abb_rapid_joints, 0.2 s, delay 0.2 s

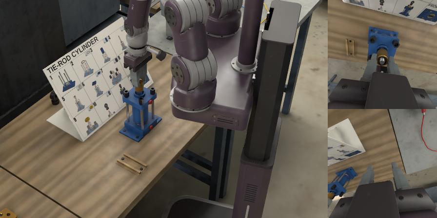R joints 39 32 -11 137 0 21 -10, 296 -381 288, -1 1 -100, -49 -87 0, 46. L joints -40 17 40 106 1 18 21, 298 -15 224, 0 0 -100, -31 -95 0, 28. Torso joints 880. Base. Camera -177 1251 1321, 21 -71 -67, -96 -29 0
T_ROB_R: MoveAbsJ [39.2,32.3,-10.6,137.4,0.1,21.4,-9.8], vmax, fine, tool0;
T_ROB_R: g_MoveTo 46.4;
T_ROB_L: MoveAbsJ [-40.3,16.6,39.5,106.2,1.0,17.7,21.3], vmax, fine, tool0;
T_ROB_L: g_MoveTo 28.4;
Set_torso [879.9];
Set_base [0.0,0.0,0.0];

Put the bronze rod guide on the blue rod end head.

T_ROB_R: MoveAbsJ [39.2,32.4,-10.6,137.3,0.1,21.5,-9.8], vmax, fine, tool0;
T_ROB_L: MoveAbsJ [-40.2,20.8,41.6,103.7,1.6,13.7,20.6], vmax, fine, tool0;
T_ROB_L: g_MoveTo 18.4;
Set_base [0.1,0.0,0.0];
